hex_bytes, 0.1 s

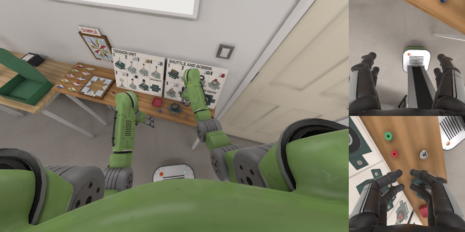R 94 710 487, 0 100 0, -61 0 -80, 15, tips 18 -16 146, 18 14 145, -18 14 145, -18 -14 145. L -203 662 288, 0 100 0, 99 0 10, 126, tips 18 74 147, 18 -74 147, -18 -74 147, -18 74 147. Camera 1644, 0 88 47, 100 0 0

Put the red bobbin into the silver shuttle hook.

8777B38328018096BBD4A800800800800800800800800800800800800800800800800800800000800800800800800800800800800800800800
